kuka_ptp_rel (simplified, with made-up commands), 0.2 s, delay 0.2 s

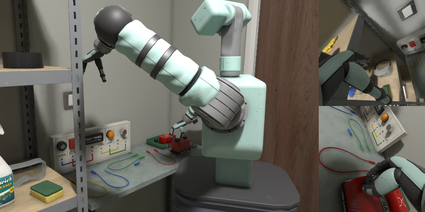R joints -37 57 30 101 100 -60 -15, 248 -576 100, 0 0 -100, 99 12 0, 18, tips 12 24 104, 18 55 105, 3 55 105. L joints 124 38 -85 86 119 -96 105, 488 -22 479, 0 0 -100, -100 0 0, 81, tips 13 10 103, 18 -89 104, 3 -90 105. Torso joints 360. Base. Camera 36 862 564, 21 -96 -18, -98 -22 2

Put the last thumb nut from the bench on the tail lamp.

R: PTP_REL {A1 3.51, A2 -4.84, A3 -0.87, A4 5.94, A5 -17.62, A6 -11.83, A7 31.78}
R: GRIP(3.0)
R: SET_thumb({thumb_x 0.0, thumb_y -1.6, thumb_z 0.8})
R: SET_index({index_x 0.2, index_y 1.8, index_z 0.3})
R: SET_middle({middle_x -0.1, middle_y 1.0, middle_z 0.1})
L: PTP_REL {A1 0.01, A2 -0.08, A3 0.00, A4 -0.10, A5 0.01, A6 -0.02, A7 -0.03}
